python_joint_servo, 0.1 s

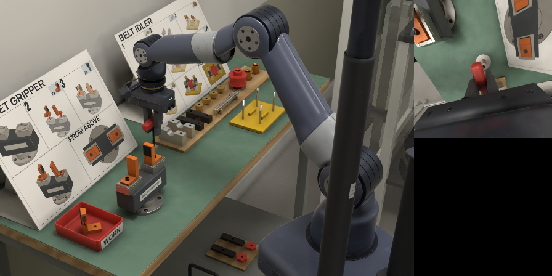R joints -20 47 61 1 72 84, 581 196 1003, -1 2 -100, 90 44 0, 17. Torso joints 531. Base. Camera -770 936 1934, 70 -47 -53, -56 -83 1
arm.servo_j([-0.352, 0.815, 1.063, 0.020, 1.264, 1.461])
arm.gripper.move(0.017)
torso.move(0.531)
base.move(0.000, 0.000, 0.000)

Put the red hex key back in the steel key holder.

arm.servo_j([-0.352, 0.816, 1.061, 0.019, 1.266, 1.462])
arm.gripper.move(0.042)
